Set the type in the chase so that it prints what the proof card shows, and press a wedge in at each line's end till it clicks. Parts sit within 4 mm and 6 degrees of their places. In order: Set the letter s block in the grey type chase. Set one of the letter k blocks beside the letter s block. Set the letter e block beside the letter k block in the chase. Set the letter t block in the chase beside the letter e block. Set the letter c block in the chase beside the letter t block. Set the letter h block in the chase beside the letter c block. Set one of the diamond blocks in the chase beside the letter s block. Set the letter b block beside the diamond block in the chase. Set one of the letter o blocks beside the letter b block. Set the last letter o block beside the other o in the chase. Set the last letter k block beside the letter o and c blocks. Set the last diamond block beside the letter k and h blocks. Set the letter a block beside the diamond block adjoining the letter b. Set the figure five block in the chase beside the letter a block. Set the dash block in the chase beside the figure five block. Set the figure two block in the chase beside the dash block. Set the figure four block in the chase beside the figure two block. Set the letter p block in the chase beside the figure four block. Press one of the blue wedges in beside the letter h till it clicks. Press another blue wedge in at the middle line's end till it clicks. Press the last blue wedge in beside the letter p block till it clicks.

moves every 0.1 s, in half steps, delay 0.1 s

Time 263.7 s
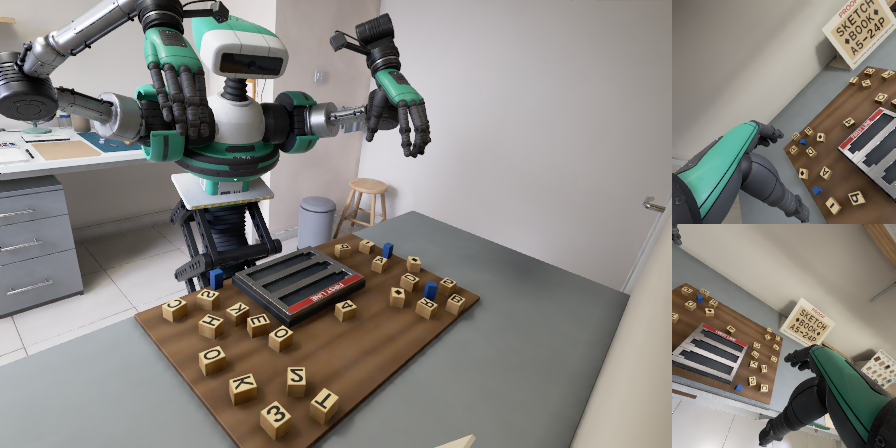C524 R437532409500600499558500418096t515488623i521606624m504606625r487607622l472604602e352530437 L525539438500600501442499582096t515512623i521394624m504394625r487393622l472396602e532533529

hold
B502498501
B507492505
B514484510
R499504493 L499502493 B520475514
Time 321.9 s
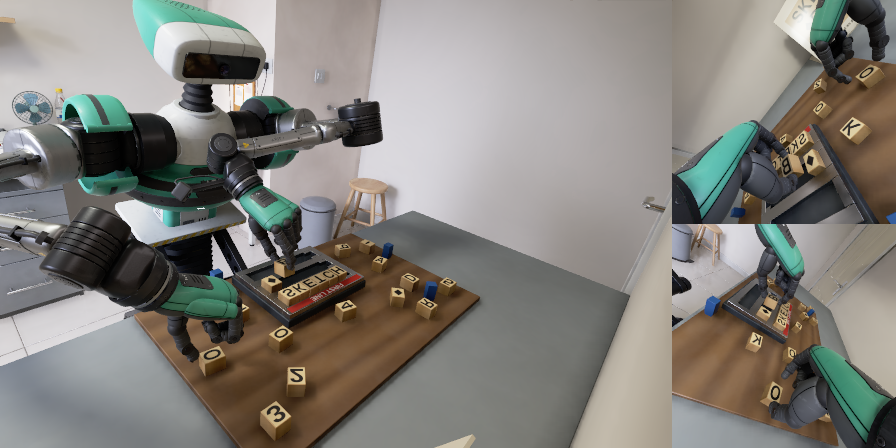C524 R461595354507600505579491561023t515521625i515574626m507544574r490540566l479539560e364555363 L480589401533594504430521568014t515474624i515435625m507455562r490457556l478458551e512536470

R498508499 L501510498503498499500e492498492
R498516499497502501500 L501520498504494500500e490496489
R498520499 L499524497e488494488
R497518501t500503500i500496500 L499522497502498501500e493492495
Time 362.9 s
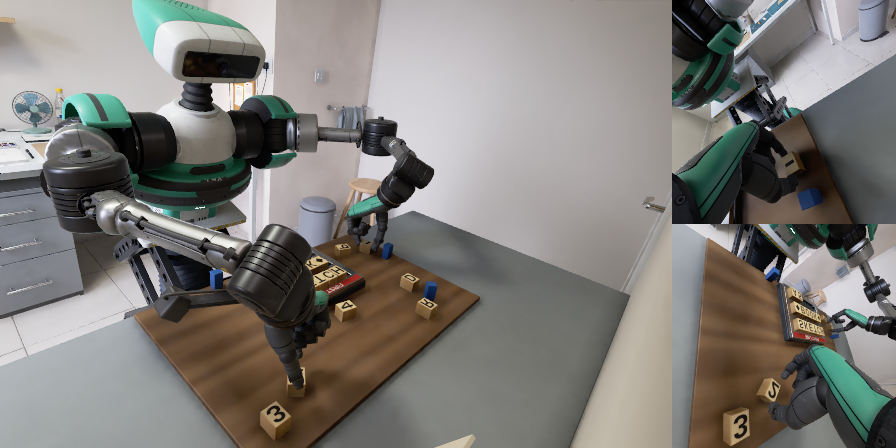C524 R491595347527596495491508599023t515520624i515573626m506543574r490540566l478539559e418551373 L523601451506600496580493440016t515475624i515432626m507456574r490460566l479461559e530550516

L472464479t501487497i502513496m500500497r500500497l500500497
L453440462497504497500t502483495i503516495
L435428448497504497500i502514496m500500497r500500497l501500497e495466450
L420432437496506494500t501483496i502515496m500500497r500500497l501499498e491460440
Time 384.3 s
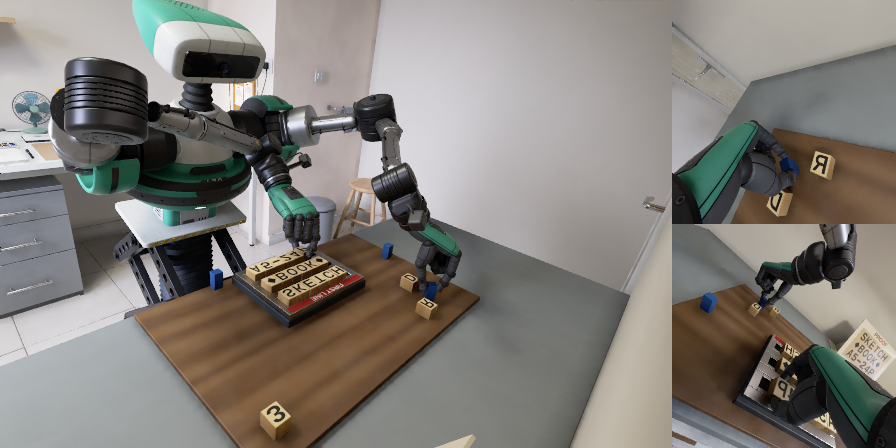C524 R487595426507599488571486431014t515527624i516567625m506545562r490542556l478541551e421525382 L552599408500600500400500492006t515468625i515438626m506456574r490460566l478461559e523534491

R503506499508500508500t500501500i500501500r500499500 Lt501486495i502513495m500500497r500500497l501499498
Rt500499500r500499500 Lt502482494i503517494
Rt500498500i500501500 Lm500500497r500500497l501499497
Rt501497500i500501500 Lm500500497r500500497
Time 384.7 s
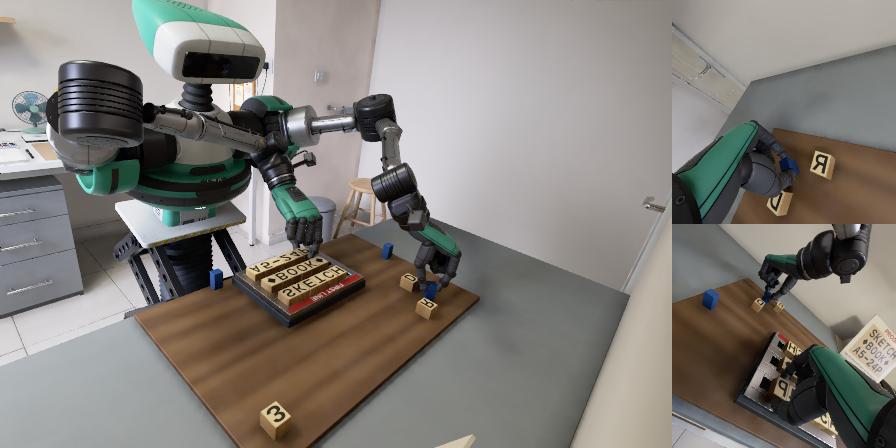C524 R487595426504600492571491430016t514527624i515569626m506545562r490542556l478541551e420525381 L552599408500600500400500492004t515467624i516439625m506456571r491460563l479460557e523534491

Rt501496500i500501500 Lm500500497l500500498
Ri500501500 Lm500500497r500500497l500500498
Rt501495501 L500500500
R497500501 L500496500m500500497r499500497l500499498
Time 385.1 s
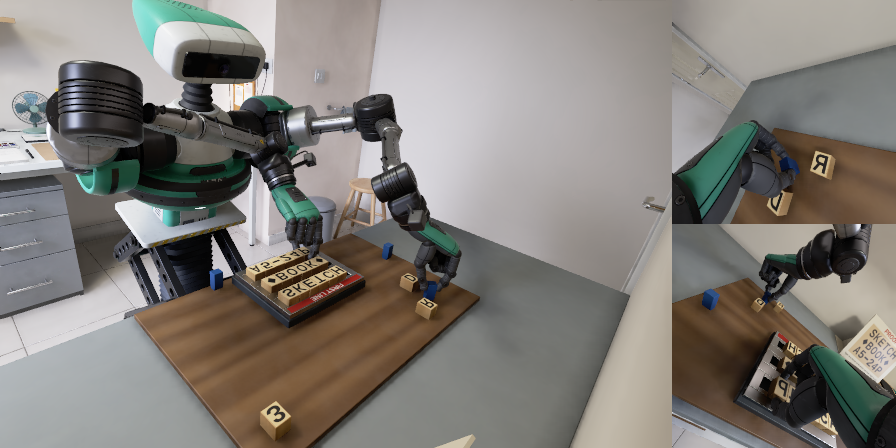C524 R487595426504600491571491430017t515526623i515571626m506545562r490542556l478541551e420525381 L552599408500600500400500492004t515467624i516439625m507456568r491460559l479460554e523534491

R497490501t501495501 L500486500
R496478498500496500500t501497501i500498500m500499512r500499510l501498508 L493472501500504500500m500500497r500499498l500499498e498482506
R488468493500486500500t500505500i500493499m500499511r500499509 L477458503498512499500e498474521
R474466484501470503500t500512498i501488497m500499506r500500505l500499504 L453452508495524496500m500499497r500499499l500499498e500470535
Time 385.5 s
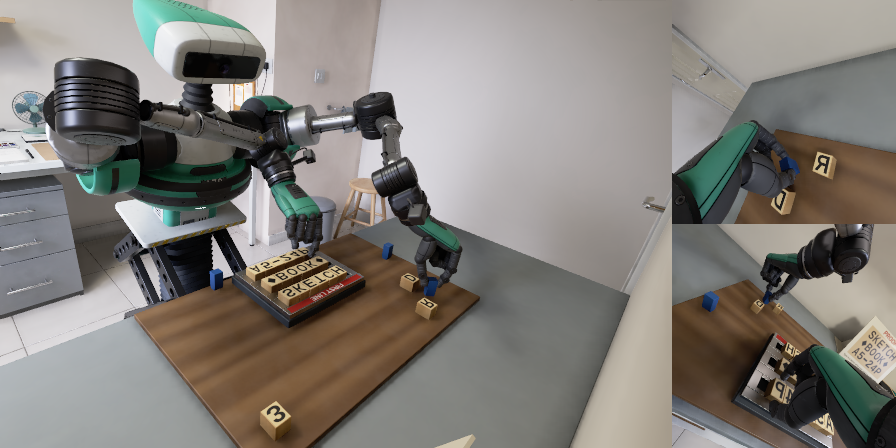C524 R486592426504600492574492433018t516523624i515569626m506543571r490540564l479539558e417524380 L550594409500600500400500496004t515467624i516439625m507456565r490459557l478459552e523531492

R459476474500452504500t499502500i499500500m500500503r500500503l500500502 L425458513495540491500e504472552
R446488464501436507500i499504501 L400472516494554489500e506478566
R437490455502422505500 L382478517493566486500r500499499e506482568
R429500452503416508500 L373492522496568485500e505492559
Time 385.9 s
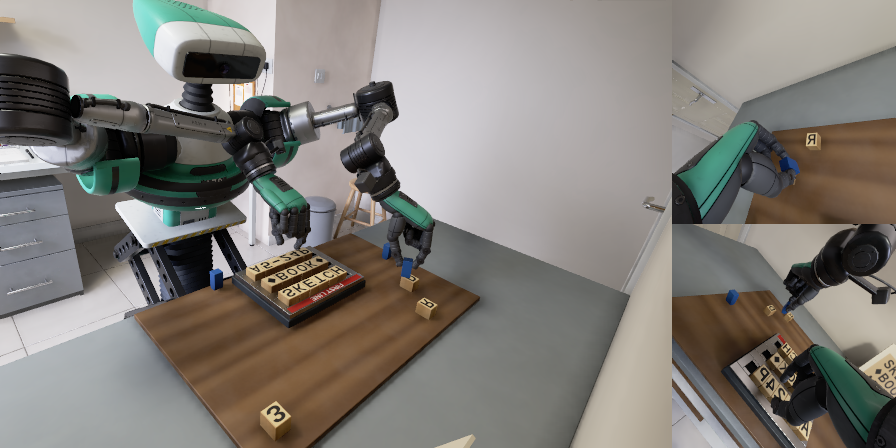C524 R476588419503600493595495469015t515526624i515568626m506543574r490540566l479539559e393527369 L532588411507600494405508530005t515467624i516439625m507455562r490458556l478458551e524526504

R429500452503416508500 L387496519497560486500e503494545
R435500454504418506500 L409500515498550488500e502498531
R438498456505422504500 L435502509499538491500e502500520
R440498457505424504500 L454500506498526495500e501500513
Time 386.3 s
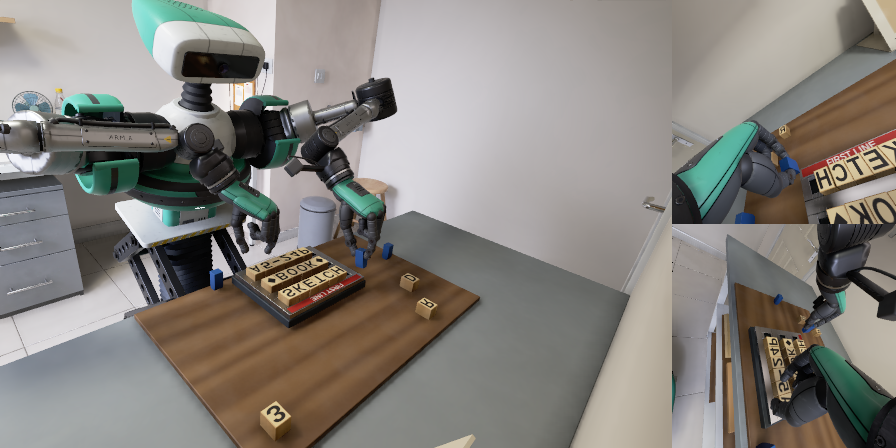C524 R462588411502600496597499525016t515525624i515568626m506543574r490540566l479539559e364538365 L513587414513598489423517562005t515467624i516439625m507455562r490458556l478458551e524525511

R441504459505426504500 L472500505499516497500e498498506
R446510464505432504500 L486500503501508498500
R456516470505446504500 L496500500
R469518480503460503500
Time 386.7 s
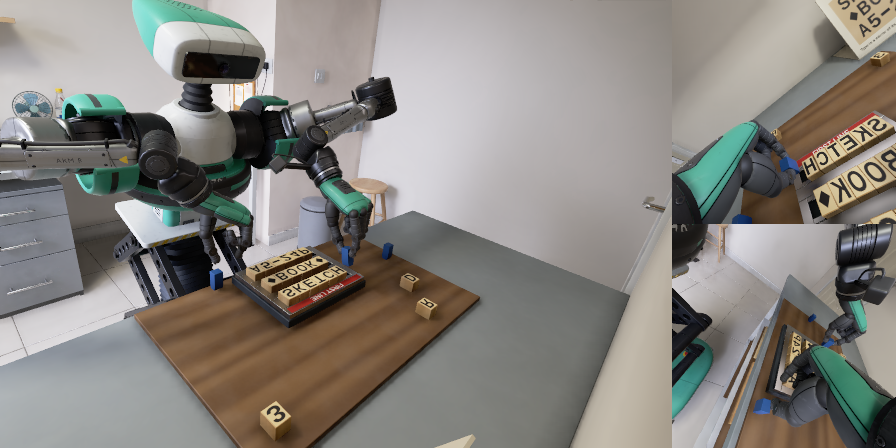C524 R452590403502600499575500566016t515525624i515568626m506543574r490540566l479539559e354546367 L509587415514598488428519567005t515467624i516439625m507455562r490458556l478458551e524525512

R481516488501476503500
R492508494501488503500
R496502498
hold
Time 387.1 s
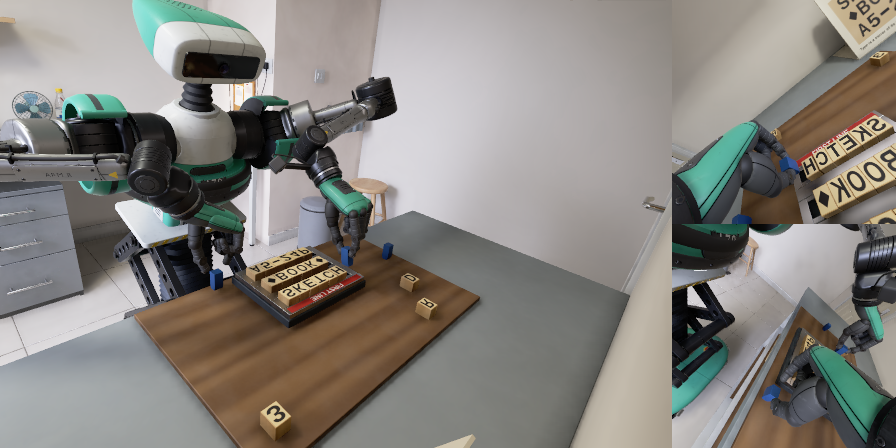C524 R449592402501600500567500574016t515525624i515568626m506543574r490540566l479539559e353547367 L509587415514598488428519567005t515467624i516439625m507455562r490458556l478458551e524525512

R500500500500500500500
R500500500
hold
R500502500 L497504501498500499500
R500506500500506500500 L495516502497494497500
R500510500500510500500 L495526502496490494500
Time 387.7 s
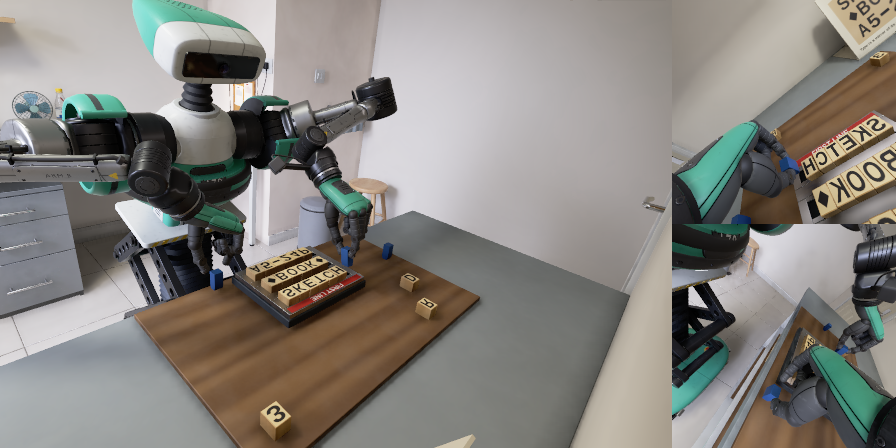C524 R449593402501600500568500573016t515525624i515568626m506543574r490540566l479539559e353547367 L509588415515598487428520566005t515467624i516439625m507455562r490458556l478458551e524525511

R500514500500508500500 L494526499
R499518502500506500500 L496522498
R502518501 L494514504
R500516500t500505500i500495500 L495508507501500503500
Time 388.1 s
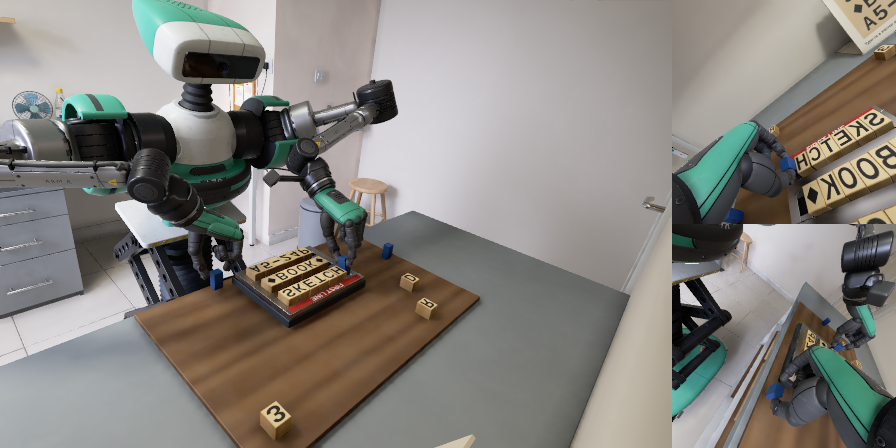C524 R449596402501600500572500570016t515525624i515568626m506543574r490540566l479539559e352549367 L508593415517598486426522564005t515466624i516439625m507455562r490458556l478458551e524527508

R500512500t500506500i500494500 L498504504506500507500
R499510502i500494500 L504506495513500514500
Rt500504500i501494500 L508508491520500519500
Rt500504500i501494500 L509506493520500519500e496494489
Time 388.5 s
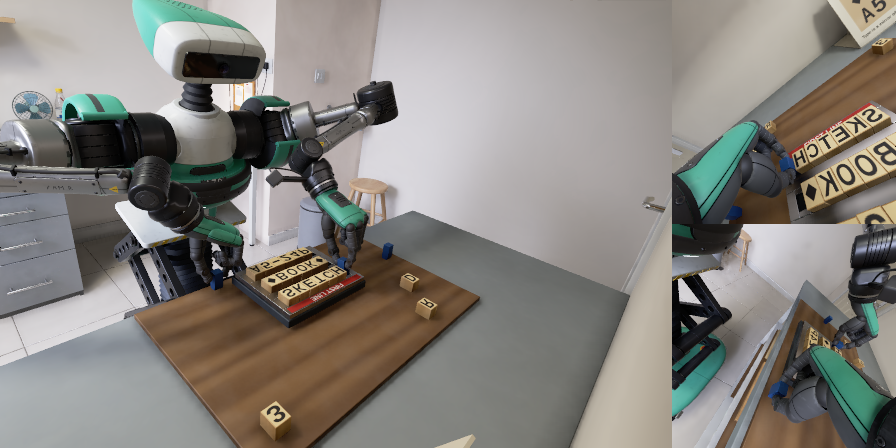C524 R449598402501600500572500570007t515531625i515562626m506543574r490540566l479539559e352549367 L508594415509599494425511565004t515466624i516439625m507455562r490458556l478458551e524527507

Rt500501499i500497499 L506502496512500514500e496494494
Rt501508498i501491497m500500499r500500498l500500499
Rt502515495i503486494m500500497r500500497l500500497
Rt502518494i503484494
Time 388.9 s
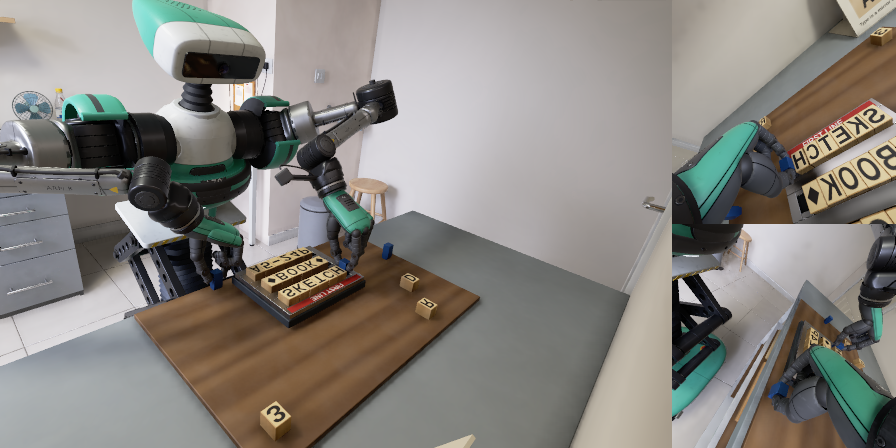C524 R449598402501600500572500570006t515531624i516559625m507544573r490540565l479539558e352549367 L509594414503600499424503565004t515466624i516439625m507455562r490458556l478458551e524526507

Rm500500497r500500497l501500497
Rt502517494i502483494m500500497r500500497
Rm500500497l501501498 Lt503483494i503517493r499499500
Rm500500497r500500497l500500498 L499506502t504473489i505527488m500500501
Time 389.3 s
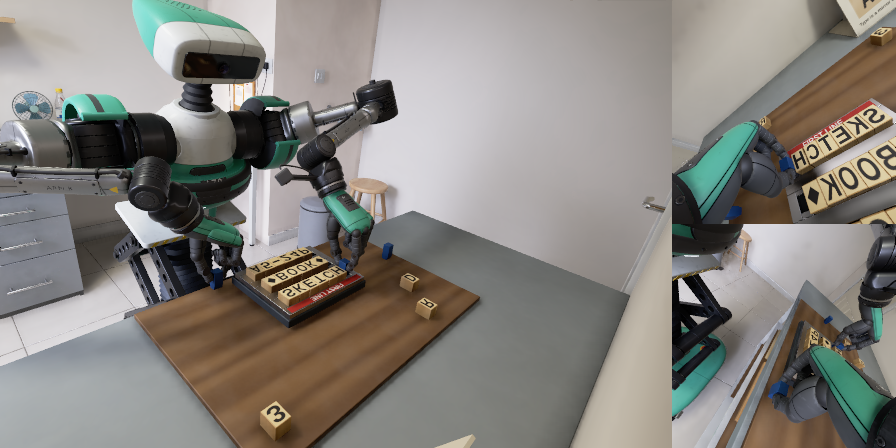C524 R449598402501600500572500570005t515532624i516560626m507544569r491540561l479540555e352549367 L509594414503600499424503565004t516466624i516439625m507455562r490458556l478458551e524526507

L500510500t505468485i506532484
Rm500500497r499500497l500500498 L500512500t505467485i506532484
L500514500
R501500498m500500497r500501498l500501498 L500516500
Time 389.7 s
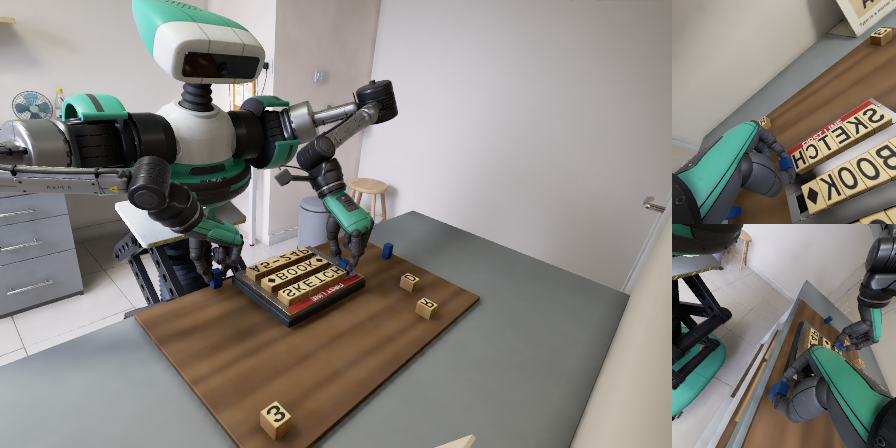C524 R449598402501600500572500570005t515532624i516560626m507544566r490540558l479540553e352549367 L509595414503600499424503565003t516466624i516439625m507455563r490457556l478458551e524527507

L500518500
L501518503
Rt502516495m500501498r499501499l500501499
L502512501
